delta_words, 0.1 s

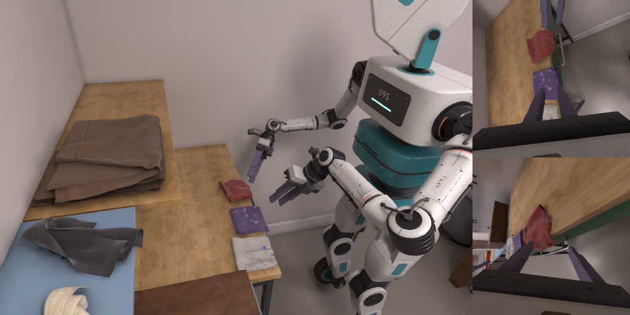R 88 805 1062, -38 60 -70, 12 79 61, 92. L 163 705 802, -51 83 22, 86 47 22, 31. Base. Camera 1575, 1 55 83, 100 -3 0

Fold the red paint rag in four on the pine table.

R left 5 down 4 near 15 tipaway 0 open 7 B500500500
